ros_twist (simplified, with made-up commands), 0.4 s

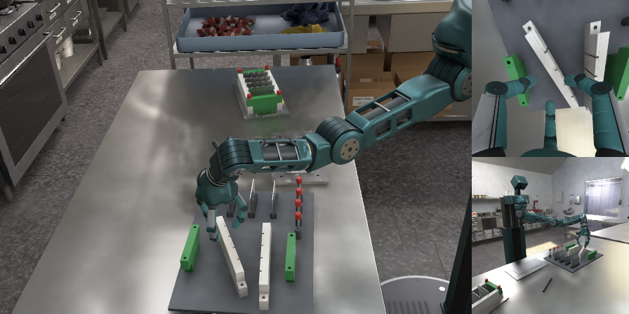R 649 250 119, 0 0 -100, -75 66 0, 54, tips 0 -35 152, 30 18 153, -31 18 153. Base. Camera 490 1200 953, 9 -83 -55, -100 -7 -6

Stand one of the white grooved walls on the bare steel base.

twist: {linear: {x: -0.001, y: 0.000, z: -0.019}, angular: {x: 0.00, y: 0.00, z: 0.00}}
gripper: {position: 0.054}
thumb: {thumb_x: 0.000, thumb_y: 0.000, thumb_z: 0.000}
index: {index_x: 0.000, index_y: 0.000, index_z: 0.000}
middle: {middle_x: 0.000, middle_y: 0.000, middle_z: 0.000}
cmd_vel: {linear: {x: 0.000, y: 0.000}, angular: {z: 0.000}}
